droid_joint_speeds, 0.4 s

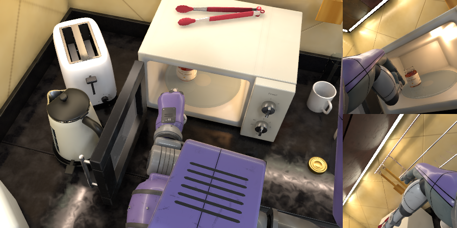R joints 56 42 -14 113 -105 34 -113, 571 -118 415, 20 98 -4, 97 -20 12, 96, tips 15 -12 123, 21 106 124, 4 106 125, -13 107 122. L joints 10 10 16 117 3 -20 22, 503 336 123, 74 5 -67, -63 -30 -72, 0, tips 21 -44 80, 17 -47 124, 6 -44 75, -10 -40 66. Torso joints 428. Camera -84 181 887, 57 18 -80, 32 -95 2

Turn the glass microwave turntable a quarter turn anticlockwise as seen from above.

[0.00, 0.00, 0.00, 0.00, 0.00, 0.00, 0.00, 0.00, 0.000, 0.000, 0.000, 0.000, 0.000, 0.000, 0.000, 0.000, 0.000, 0.000, 0.000, 0.000, 0.10, 0.06, -0.03, -0.10, -0.04, -0.03, -0.04, 1.00, 0.000, 0.000, 0.000, 0.000, 0.000, 0.000, 0.000, 0.000, 0.000, 0.000, 0.000, 0.000, 0.000]
